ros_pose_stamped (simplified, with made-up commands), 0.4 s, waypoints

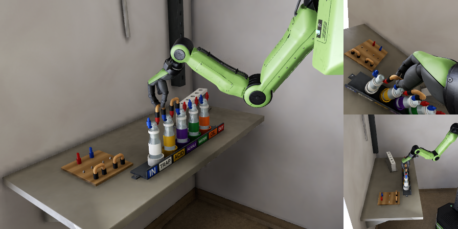R 571 -298 1013, -2 -1 -100, 88 -47 -2, 7, tips 15 35 124, 24 57 125, 6 57 125, -10 43 56. Base. Camera 346 748 1344, 16 -93 -33, -99 -16 -4
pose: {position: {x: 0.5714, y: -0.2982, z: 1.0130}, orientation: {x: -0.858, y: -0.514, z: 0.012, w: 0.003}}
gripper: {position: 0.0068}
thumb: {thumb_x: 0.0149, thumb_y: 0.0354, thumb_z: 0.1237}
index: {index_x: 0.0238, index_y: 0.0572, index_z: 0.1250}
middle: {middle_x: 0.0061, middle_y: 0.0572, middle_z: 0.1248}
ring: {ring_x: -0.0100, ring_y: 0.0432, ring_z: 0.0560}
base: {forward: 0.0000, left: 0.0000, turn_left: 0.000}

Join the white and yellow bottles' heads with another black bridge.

pose: {position: {x: 0.5715, y: -0.2985, z: 1.0120}, orientation: {x: -0.859, y: -0.512, z: 0.014, w: 0.004}}
gripper: {position: 0.0146}
thumb: {thumb_x: 0.0147, thumb_y: 0.0308, thumb_z: 0.1238}
index: {index_x: 0.0244, index_y: 0.0612, index_z: 0.1249}
middle: {middle_x: 0.0060, middle_y: 0.0612, middle_z: 0.1249}
ring: {ring_x: -0.0100, ring_y: 0.0424, ring_z: 0.0560}
